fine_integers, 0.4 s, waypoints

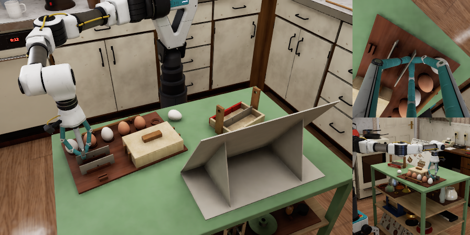R 544 -601 43, 0 0 -100, -100 -3 0, 0, tips 0 -7 199, 3 4 199, -5 4 199. Base. Camera 1342 -627 737, -72 34 -60, 45 89 -3
54399,-60085,4336,22541,-21816,10,0,0,-681,19945,321,381,19942,-489,391,19858,0,0,0

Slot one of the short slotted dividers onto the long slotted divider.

54474,-59782,7076,22544,-21816,5,4913,0,2395,18496,-3117,-1817,17723,2881,-1680,17830,-3,-7,0
